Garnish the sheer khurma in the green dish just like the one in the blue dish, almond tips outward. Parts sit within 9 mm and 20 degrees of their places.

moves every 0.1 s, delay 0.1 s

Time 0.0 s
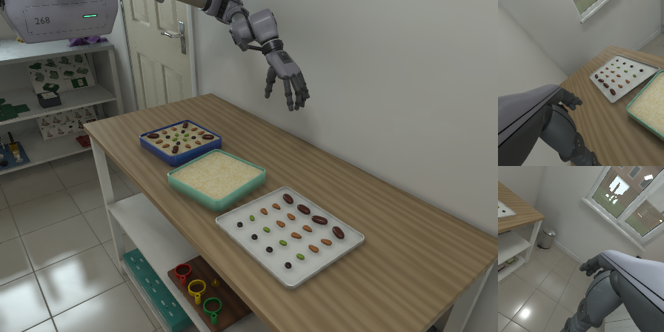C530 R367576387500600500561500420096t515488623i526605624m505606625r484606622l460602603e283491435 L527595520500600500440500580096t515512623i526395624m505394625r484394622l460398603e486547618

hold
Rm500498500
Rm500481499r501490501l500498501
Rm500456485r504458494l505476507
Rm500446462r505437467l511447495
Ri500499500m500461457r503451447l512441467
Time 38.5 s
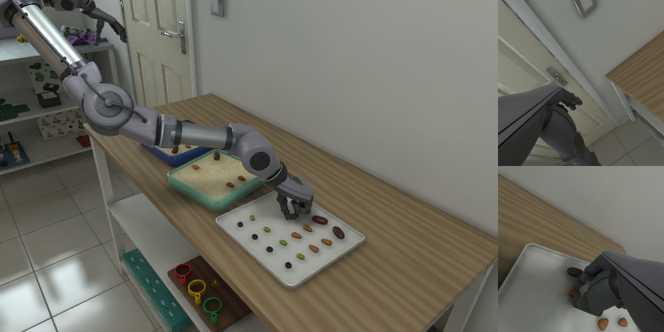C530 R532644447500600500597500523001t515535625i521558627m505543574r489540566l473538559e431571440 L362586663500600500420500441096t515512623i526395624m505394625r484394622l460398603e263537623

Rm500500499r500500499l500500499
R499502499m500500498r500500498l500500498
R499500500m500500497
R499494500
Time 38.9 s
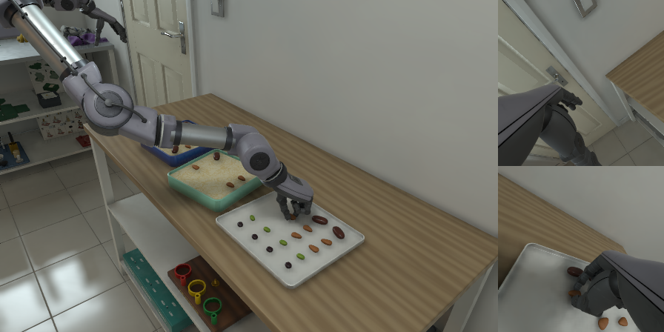C530 R531644447500600500597500523001t515535625i521558626m505543572r489540564l473538558e431571440 L362586663500600500420500441096t515512623i526395624m505394625r484394622l460398603e263537623

R499485501
R494473506500499499500
R485467515501497500500
R473471525501495500500
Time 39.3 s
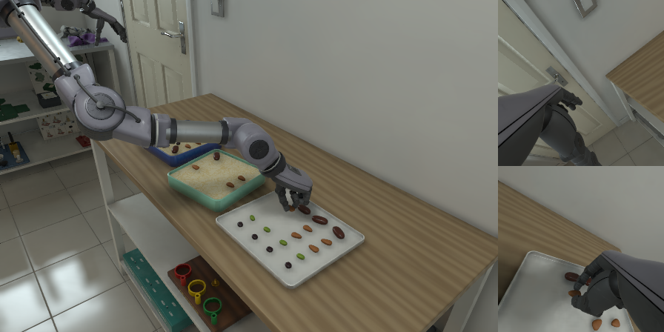C530 R530636449501600500597500524001t515535625i521558626m505543571r489540564l473537558e428571435 L362586663500600500420500441096t515512623i526395624m505394625r484394622l460398603e263537623

R466478532500494500500
R460487537500494501500
R458494539501495501500
R458498540501495501500
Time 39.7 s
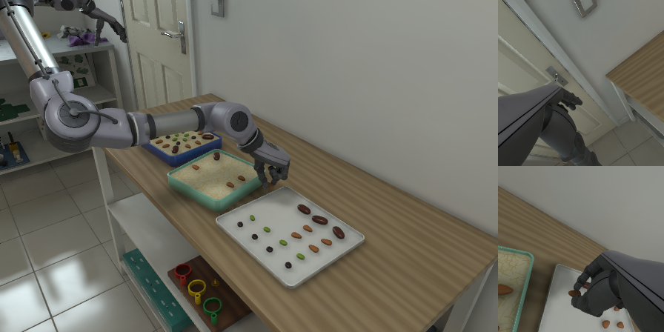C530 R515628462500600499595500531001t515535625i521558626m505543571r489540564l473537558e418572424 L361586663500600500420500441096t515512623i526395624m505394625r484394622l460398603e263537623

R458500539500495500500
R458500540500494500500
R459500539501494501500
R459500539501494501500
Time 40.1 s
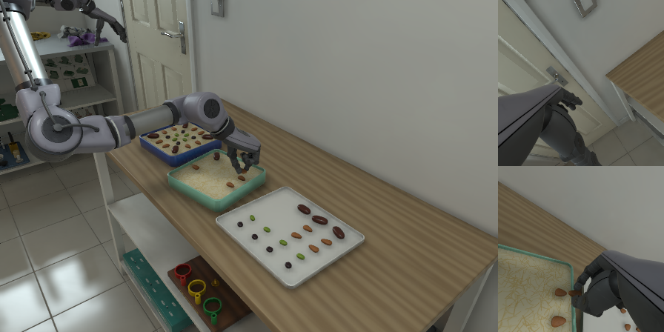C530 R498628478501600499592499538001t515535625i521558626m505543571r489540564l473537558e407578425 L361586663500600500420500441096t515512623i526395624m505394625r484394622l460398603e263537623

R459501540500495501500
R460503538500495500500
R461504537500495500500
R465507532500495501500
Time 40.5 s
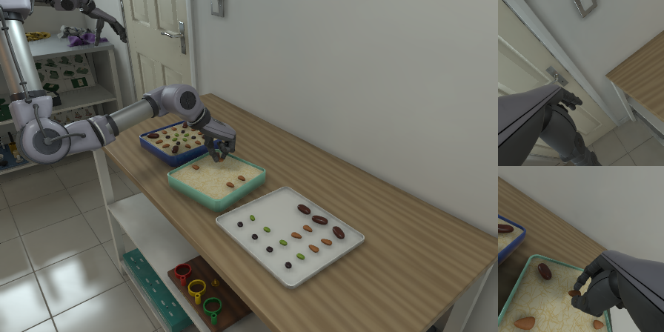C530 R482628494501600500589499545001t515535625i521558626m505543571r489540564l473537558e394588437 L362586663500600500420500441096t515512623i526395624m505394625r484394622l460398603e263537623

R473509526500496501500
R485506515
hold
hold
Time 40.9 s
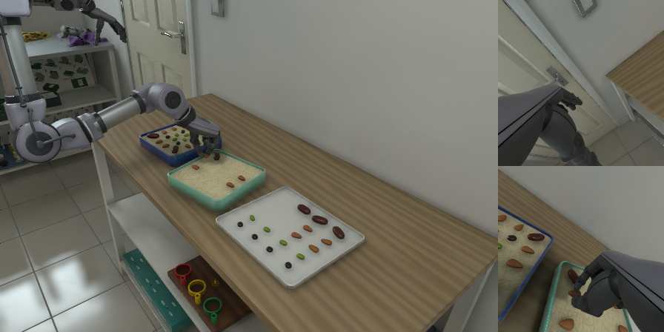C530 R472631504500600500587500549001t515535625i521558626m505543571r489540564l473537558e382594450 L361586663500600500420500441096t515512623i526395624m505394625r484394622l460398603e263537623

hold
R500507500
R500513500501500500500t500503499r500500499l500501499
R500514500
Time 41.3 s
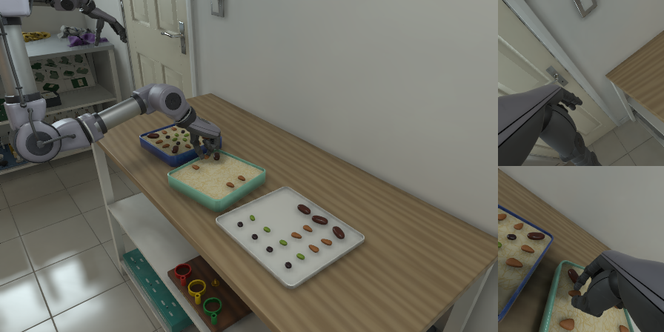C530 R472634503500600500587500549001t515535625i521558626m505543571r489540564l473538557e382594450 L361586663500600500420500441096t515512623i526395624m505394625r484394622l460398603e263537623

R500510500t500502499i500498499
R500506500t500501500i500499500l500499500
Rt501500500i500501500r500500501l500499501
Rt500499500
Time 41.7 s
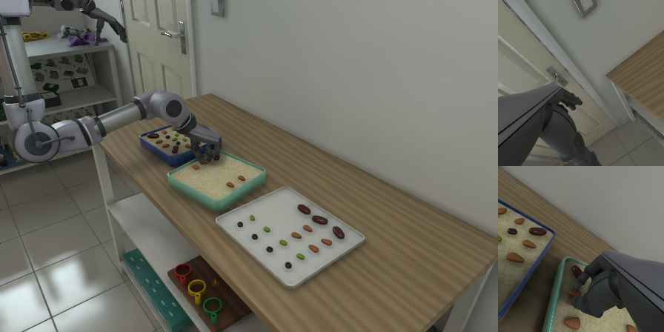C530 R472637503500600500587500549002t515534625i521558626m505543571r489540563l473538557e381594450 L361586663500600500420500441096t515512623i526395624m505394625r484394622l460398603e263537623

R500500500i500501500
Rt500498500i500501500
Rt500497500i500503500
Rt500496500i500504500m500500501r500500501l500500501
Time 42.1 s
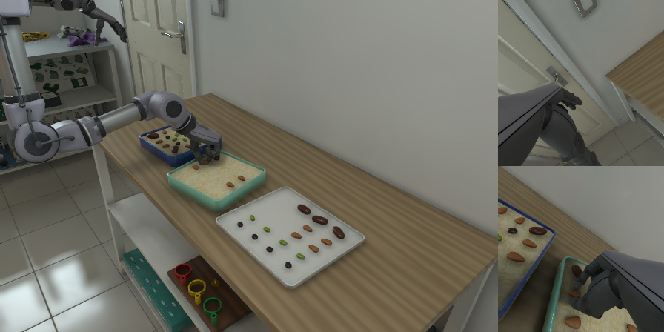C530 R472637503500600501587500549004t515533624i522559626m505543571r489540564l473537558e381594450 L361586663500600500420500441096t515512623i526395624m505394625r484394622l460398603e263537623

Rm500500502
Ri500502500m500500503r500500502l500500501
Rl500500501
hold
R500498500
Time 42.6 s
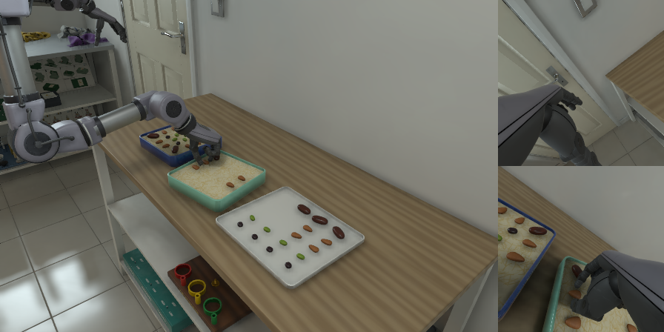C530 R472637503500600501587500549009t515529624i522563626m505543574r489540566l473537559e381594450 L361586663500600500420500441096t515512623i526395624m505394625r484394622l460398603e263537623

R500491500
R503485496500501500500t500501500
R510482484500504500500
R517483471500508500500
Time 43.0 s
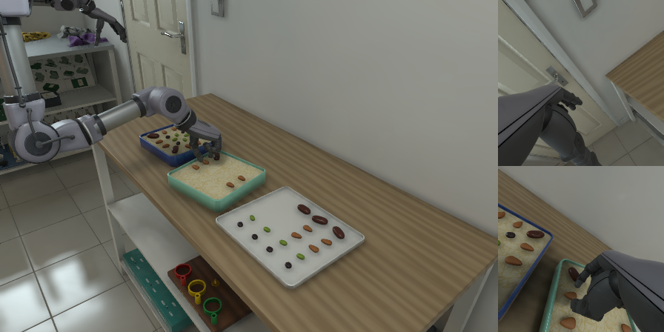C530 R473632502500600501588499548009t515530624i522563626m505543574r489540566l473537559e382593449 L361586663500600500420500441096t515512623i526395624m505394625r484394622l460398603e263537623

R523488461499510500500
R525494457500511500500
R528497455500512500500
R527499454500512500500
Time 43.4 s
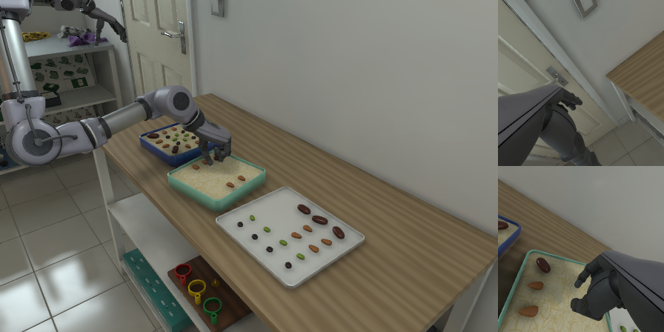C530 R482628486500600501594500535008t515530624i522563626m505543574r489540566l473537559e391587433 L362586663500600500420500441096t515512623i526395624m505394625r484394622l460398603e263537623

R527500455500511500500
R526500455500511500500
R527501455500512500500
R527502455499512500500
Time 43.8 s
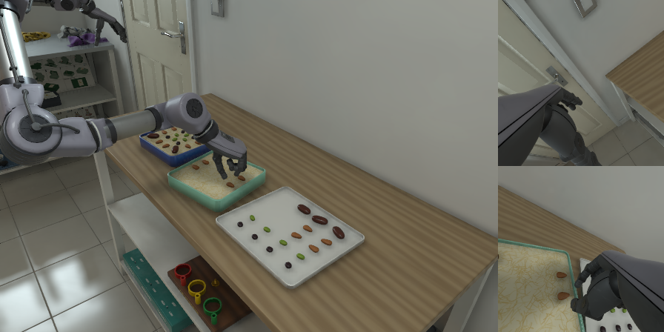C530 R493628467500600501598500519008t515530624i522563626m505543574r489540566l473537559e401575417 L361586663500600500420500441096t515512623i526395624m505394625r484394622l460398603e263537623

R526505457499511499500
R524509459500510499500
R520514465500509500500
R515514475500507500500
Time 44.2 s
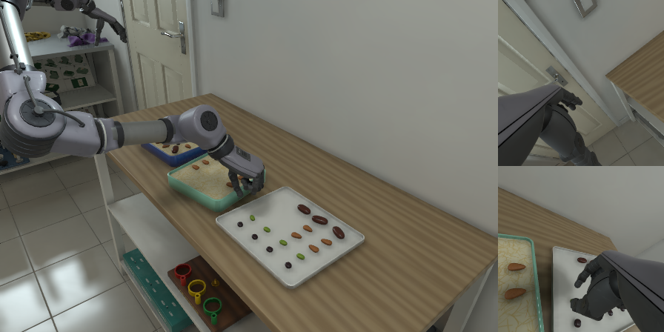C530 R504631449500600501600500503008t515530624i522563626m505543574r489540566l473537559e407566410 L361586663500600500420500441096t515512623i526395624m505394625r484394622l460398603e263537623

R507509489
R502503497499501499500
R500500500
hold
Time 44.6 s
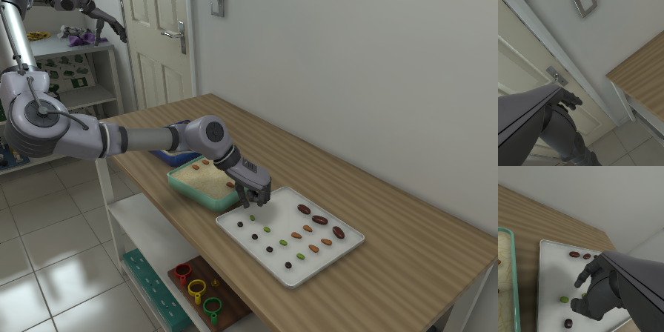C530 R506634445500600500600500498008t515530624i522563626m505543574r489540566l473537559e409567412 L361586663500600500420500441096t515512623i526395624m505394625r484394622l460398603e263537623

R500505501
R501518501
R500529503500499500500
R499525503
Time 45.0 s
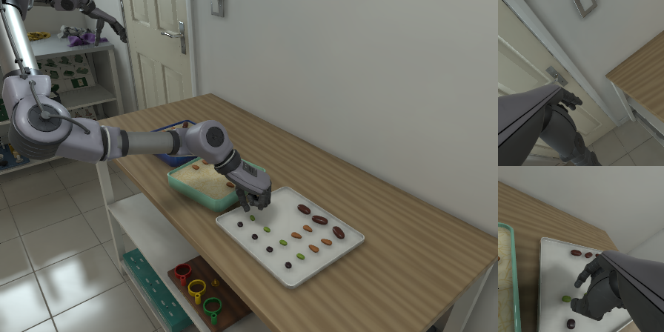C530 R507639445500600500600500499008t515530624i522563626m505543574r489540566l473537559e408570414 L362586663500600500420500441096t515512623i526395624m505394625r484394622l460398603e263537623

R500515501t500503500i500497500
R501506499t500505500i499495500
R500503500t500505500i499495500
Rt500505500i499494500
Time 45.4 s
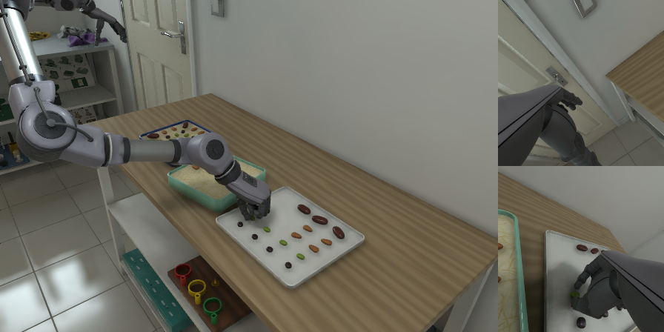C530 R507644445500600500600500500003t515533625i522560626m505543574r489540566l473537559e407575420 L361586663500600500420500441096t515512623i526395624m505394625r484394622l460398603e263537623

Rt500505500i499494500
Rt500506500i499494500
Rt501504499i500497499
Ri500497498m500500499r500500499l500500499
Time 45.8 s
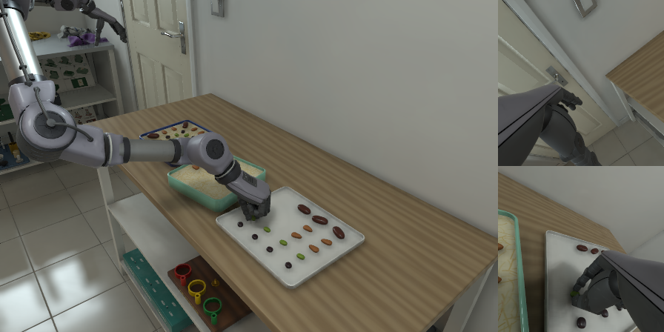C530 R507644446500600500600500500000t514535625i521555627m505543574r489540566l473537559e407575420 L362586663500600500420500441096t515512623i526395624m505394625r484394622l460398603e263537623

Rm500500498r500500498l500500498
R500499499r500500497
R500493500m500500498
R499484502500502500500
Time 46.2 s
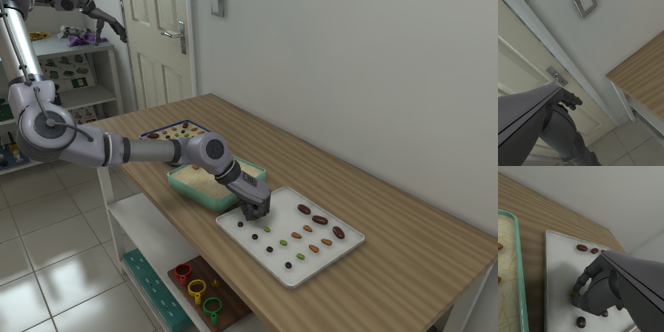C530 R507644445500600500600500499000t514535625i521556626m505543572r489540564l473537557e407574419 L361586663500600500420500441096t515512623i526395624m505394625r484394622l460398603e263537623

R496476507500509500500
R493473514500515500500
R491475521500518500500
R489479525500519500500
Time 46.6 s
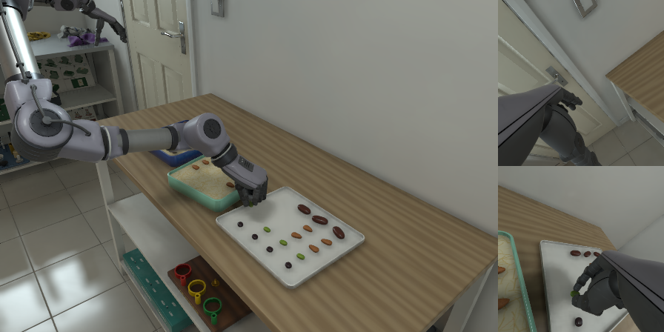C530 R505634449501600500599499485000t514536625i521556626m505543571r489540563l473537557e407573417 L361586663500600500420500441096t515512623i526395624m505394625r484394622l460398603e263537623

R487485528500519501500
R486491530500519501500
R486496532500518500500
R486497533500518500500
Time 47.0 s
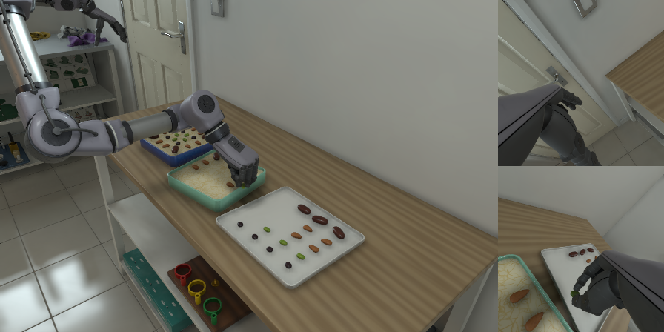C530 R499629461500600500591500459000t514536625i521556626m505543571r489540563l473537557e405581428 L361586663500600500420500441096t515512623i526395624m505394625r484394622l460398603e263537623

R485499533500518501500
R486500532500519501500
R486501532499519500500
R485502532499518500500
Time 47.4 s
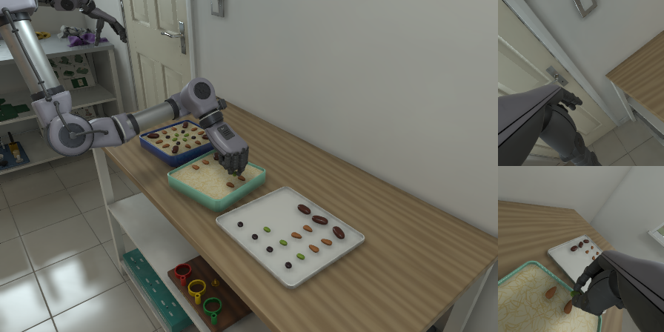C530 R494628474500600501577500436000t514536625i521556626m505543571r489540563l473537557e402590449 L361586663500600500420500441096t515512623i526395624m505394625r484394622l460398603e263537623

R485503532500518500500
R486505531500518500500
R487507530500518500500
R488508525500515501500
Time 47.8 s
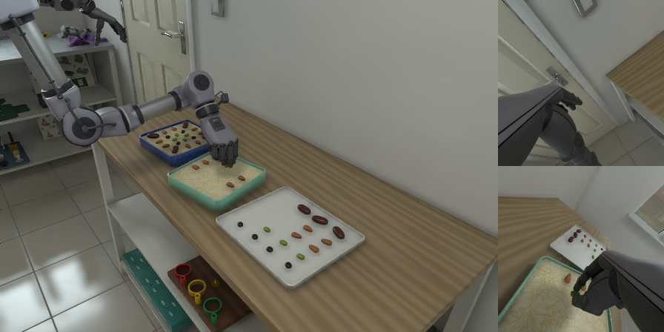C530 R488629487501600500558500419000t514536625i521556626m505543571r489540563l473537557e400592470 L361586663500600500420500441096t515512623i526395624m505394625r484394622l460398603e263537623

R493505514500509501500
hold
hold
hold
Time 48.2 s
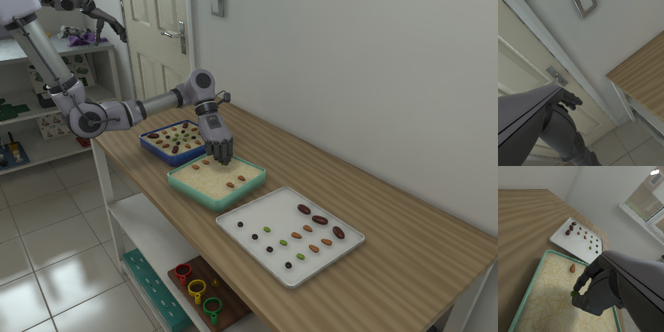C530 R485631493500600500548500413000t514536625i521556626m505543571r489540563l473537557e400592479 L361586663500600500420500441096t515512623i526395624m505394625r484394622l460398603e263537623

hold
R499507500
R499513500
R498514500
R500510500i500498499
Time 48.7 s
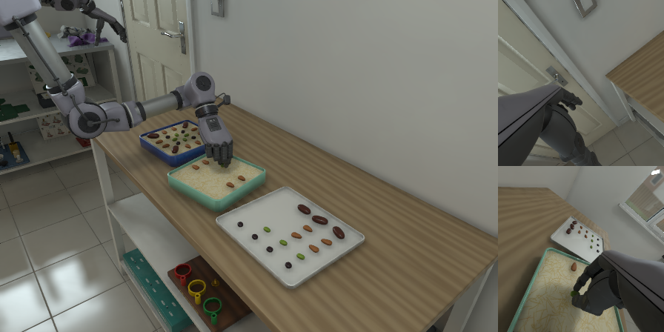C530 R485634492500600500549500413000t514536625i521556626m505543571r489540563l473537557e399592478 L361586663500600500420500441096t515512623i526395624m505394625r484394622l460398603e263537623

R500506500t500501500i500499500
R500503500t500499500i500501500
hold
Rt500499500i500501500
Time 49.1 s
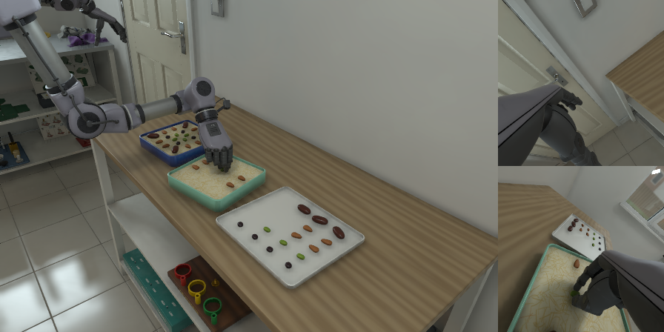C530 R485637493500600500549500413000t514535625i521557626m505543571r489540563l473537557e399592478 L361586663500600500420500441096t515512623i526395624m505394625r484394622l460398603e263537623

Rt500498500i500501500
Rt500496500i500503500
Rt500494500i500505500m500500501r500500501l500500501
Rm500500502r500500502
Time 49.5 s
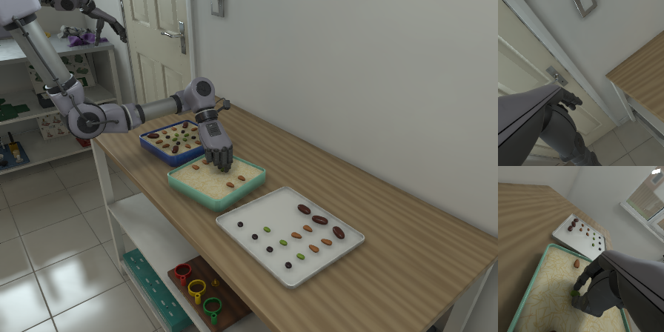C530 R485637493500600500549500413002t514534625i521558626m505543571r489540563l473537557e399592478 L361586663500600500420500441096t515512623i526395624m505394625r484394622l460398603e263537623

Rt501496500i500502500m500500502r500500502l500500502
Rm500500502r500500502
Rt501499500
Rt500501500
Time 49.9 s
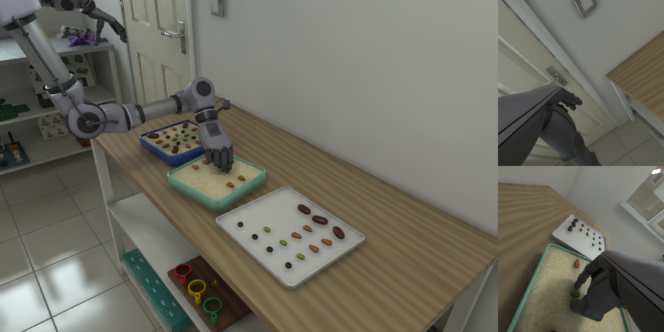C530 R485637493500600500549500413009t515528625i522562626m505543574r489540566l473537559e399592478 L361586663500600500420500441096t515512623i526395624m505394625r484394622l460398603e263537623

R500497500t500502500
R500491500
R502485497500497500500t500501500i500502500
R507483488500490500500
R511486479500484500500i500501500
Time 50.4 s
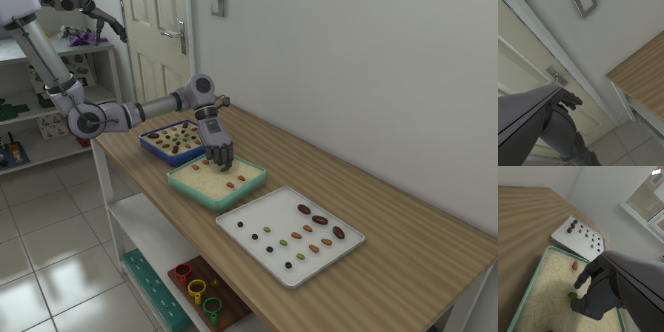C530 R485633492500600500550500413007t515530625i522562626m505543574r489540566l473537559e399592478 L361586663500600500420500441096t515512623i526395624m505394625r484394622l460398603e263537623

R513489475500482500500
R513493474500481500500
R514496474500481499500
R514498473500482499500
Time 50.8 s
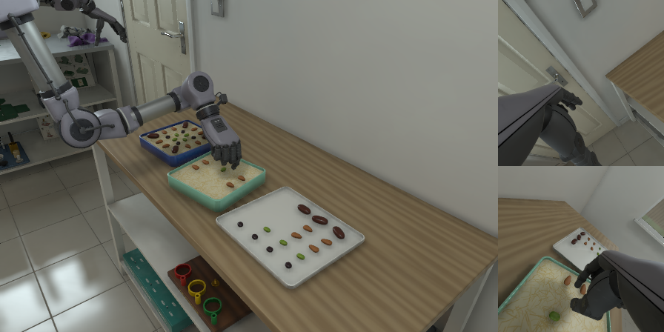C530 R490629483500600500570500428008t515530625i522563626m505543574r489540566l473537559e400592464 L362586663500600500420500441096t515512623i526395624m505394625r484394622l460398603e263537623

R514499474500482500500
R514499474500481500500
R514499474500482500500
R514500473500482500500
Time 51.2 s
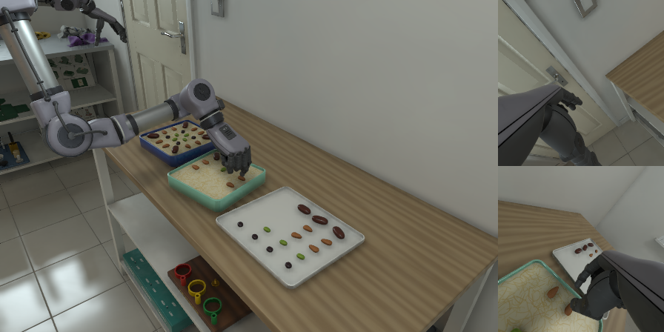C530 R496628472500600500586500449008t515530625i522563626m505543574r489540566l473537559e402589446 L362586663500600500420500441096t515512623i526395624m505394625r484394622l460398603e263537623

R514499473500482500500
R514500473500481500500
R514500473501481499500
R514500473501481499500
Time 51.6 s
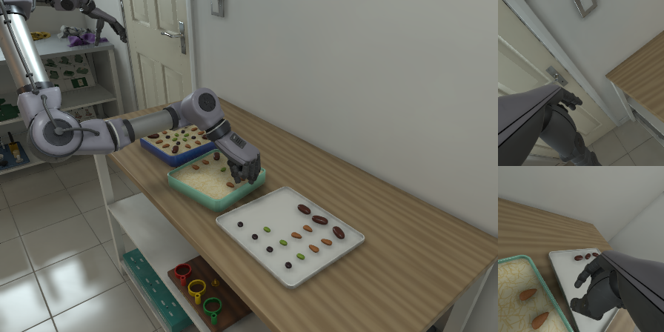C530 R502628461500600499596500474008t515530625i522563626m505543574r489540566l473537559e406580427 L361586663500600500420500441096t515512623i526395624m505394625r484394622l460398603e263537623

R514500473500482500500
R515501474500482500500
R514503474500482500500
R514504473500481500500
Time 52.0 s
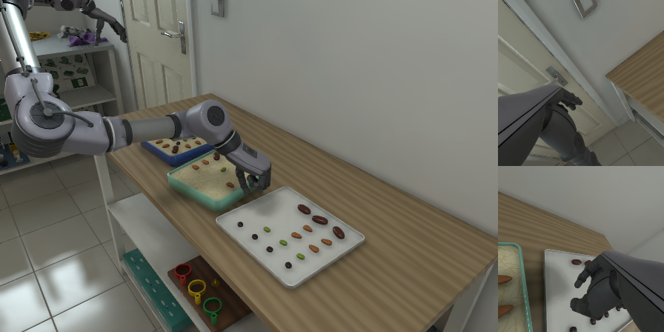C530 R507628450500600500600500500008t515530625i522563626m505543574r489540566l473537559e410567413 L362586663500600500420500441096t515512623i526395624m505394625r484394622l460398603e263537623

R514506474500482500500
R514508474501482500500
R512512476500482500500
R510512481500484500500
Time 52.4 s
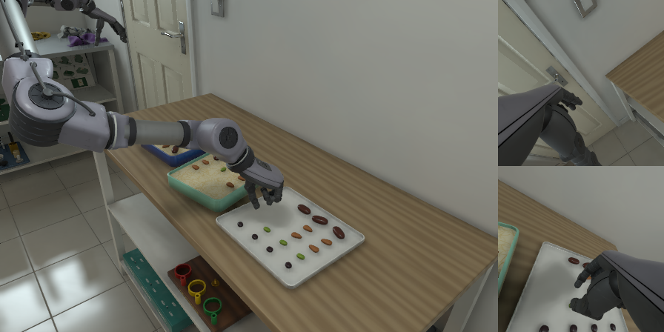C530 R513631439499600500596500527008t515530625i522563626m505543574r489540566l473537559e415559408 L361586663500600500420500441096t515512623i526395624m505394625r484394622l460398603e263537623

R505507491500491500500
hold
hold
hold
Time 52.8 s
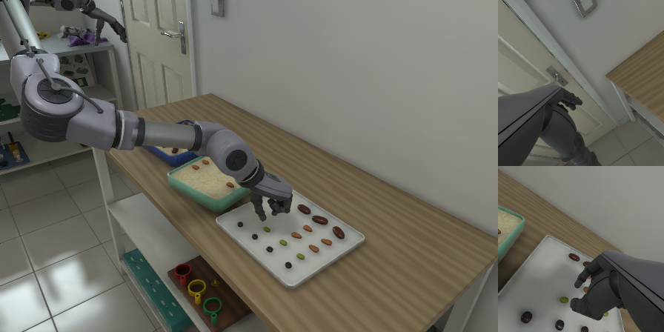C530 R516634434500600500592500540008t515530625i522563626m505543574r489540566l473537559e419558409 L361586663500600500420500441096t515512623i526395624m505394625r484394622l460398603e263537623

R500501500
R500502500
R499513501
R498527502
R498529504
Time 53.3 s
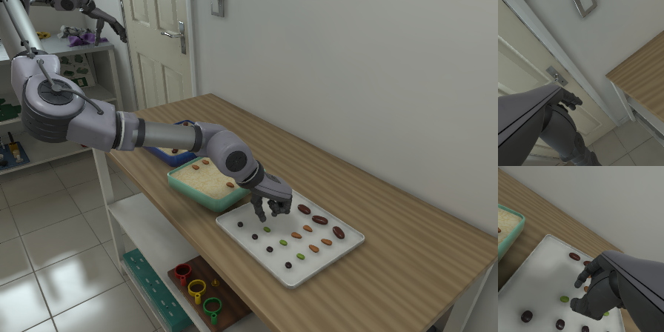C530 R516636434500600500592500540008t515530625i522563626m505543574r489540566l473537559e418559410 L362586663500600500420500441096t515512623i526395624m505394625r484394622l460398603e263537623

R499519503t500502500i500499500
R501508500t500505500i500495500
Rt500506500
R500502499t500506500i500494500
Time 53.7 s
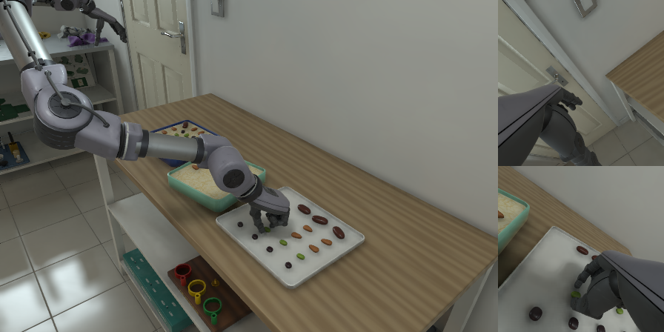C530 R515644435500600500592500540005t515532625i522562626m505543574r489540566l473537559e418566417 L361586663500600500420500441096t515512623i526395624m505394625r484394622l460398603e263537623

Rt500506500i500494500
Rt499506500i499494500
Rt500504498i500496498
Ri500497498m500500499r500500499l500500499
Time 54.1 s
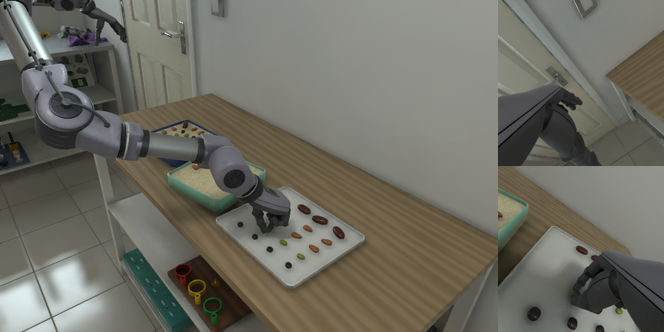C530 R516644434500600500592500540000t515536626i521556627m505543574r489540566l473537559e419566417 L362586663500600500420500441096t515512623i526395624m505394625r484394622l460398603e263537623

Rm500500498r500500498l500500498
R499501500
R499496500m500500498r500500498
R499488500
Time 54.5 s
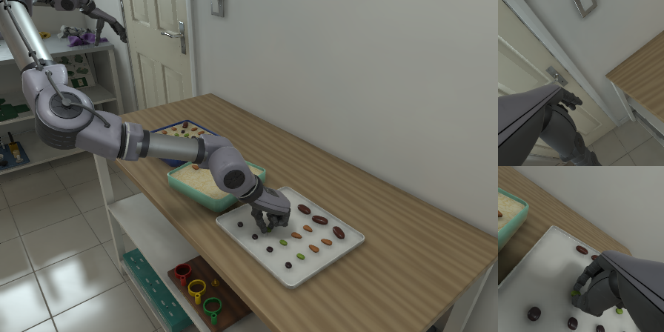C530 R515644434500600500592500540000t515536624i521556626m505543572r489540564l473537558e419566417 L362586663500600500420500441096t515512623i526395624m505394625r484394622l460398603e263537623

R496476506500499499500
R490467515
R481469527500498500500
R475475537
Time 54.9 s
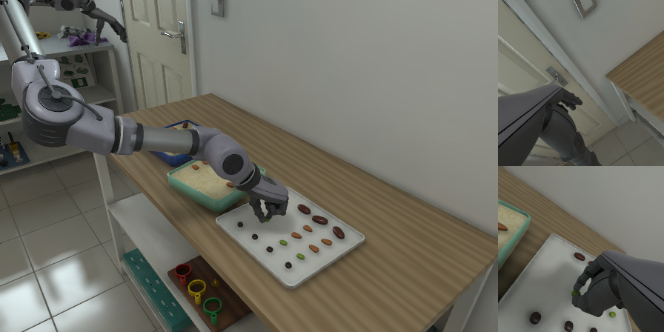C530 R513636437501600500591500541000t515536624i521556626m505543571r489540563l473537558e417560410 L362586663500600500420500441096t515512623i526395624m505394625r484394622l460398603e263537623

R471485544501498501500
R469493546501498501500
R469498546501498500500
R469499546500497500500
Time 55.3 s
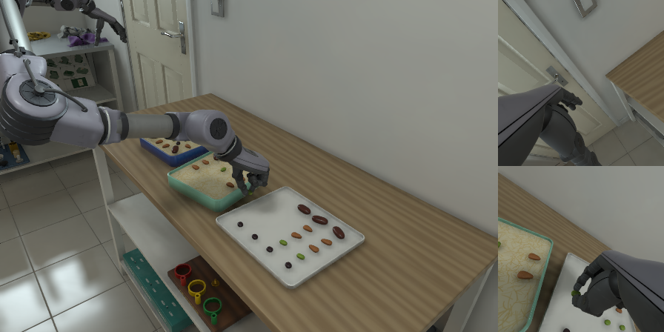C530 R502628454500600500590500543000t515536624i521556626m505543571r489540563l473537558e411558405 L361586663500600500420500441096t515512623i526395624m505394625r484394622l460398603e263537623

R469500547
R469501548501498501500
R469502546501498501500
R470503545500497500500
